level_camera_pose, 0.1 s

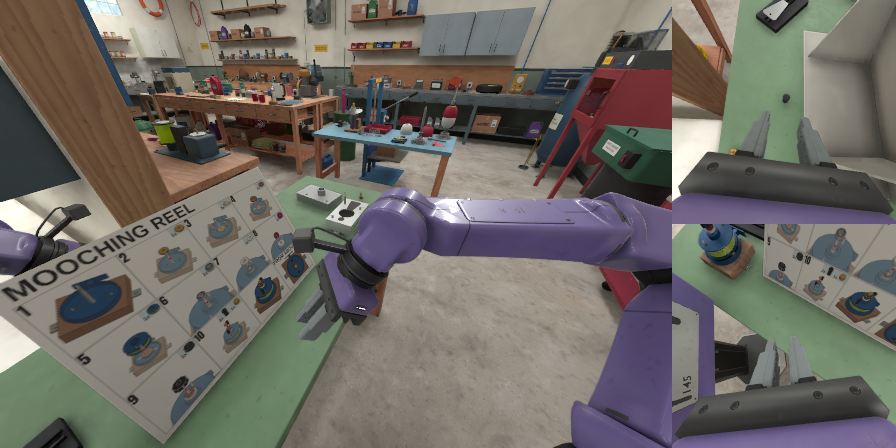R -42 333 193, -56 81 -15, -26 0 97, 18. L -437 370 336, 35 79 50, 82 0 -57, 40. Base. Camera 495, 0 58 81, 100 0 0
R489583298444581485474500597018 L391592334535579550582500443040 B500500500

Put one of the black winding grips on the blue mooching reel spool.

L391592334535579551582500443040 B513500469
